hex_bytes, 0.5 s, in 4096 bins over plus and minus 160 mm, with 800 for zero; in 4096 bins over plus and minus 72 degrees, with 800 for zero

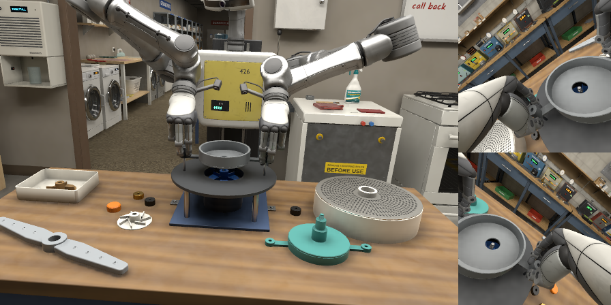R -101 273 839, 0 100 -2, -6 -2 -100, 11, tips 16 35 133, 25 59 133, 7 65 134, -11 47 60. L 107 280 825, 0 100 -1, 5 1 100, 11, tips 16 -33 133, 27 -62 135, 7 -58 133, -12 -46 60. Base. Camera 1245, 1 31 95, 100 -4 0

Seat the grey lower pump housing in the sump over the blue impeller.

80080B87C800800800FFA80E8067FD8008008008008147FE8008008007FA7F487C800800800FFF7EF80180680080B8077FA80E80C800800800800800800
